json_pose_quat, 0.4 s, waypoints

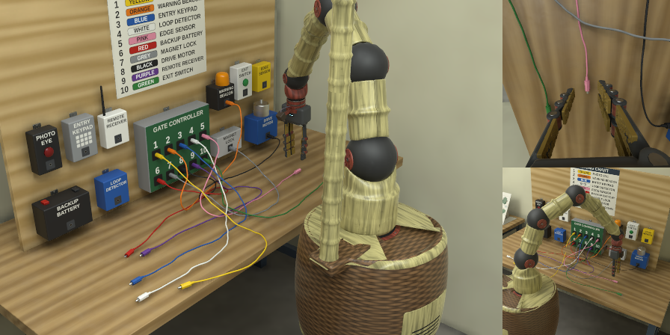R 575 -245 848, 1 -6 -100, 98 21 0, 44. Base. Camera -887 1087 1733, 71 -55 -43, -61 -79 0
{"arm": {"position": [0.575, -0.245, 0.848], "rotation": [0.025, 0.629, 0.776, -0.019], "gripper": 0.044}, "base": [0.000, 0.000, 0.000]}

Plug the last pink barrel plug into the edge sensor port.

{"arm": {"position": [0.576, -0.244, 0.781], "rotation": [0.028, 0.626, 0.779, -0.020], "gripper": 0.023}}
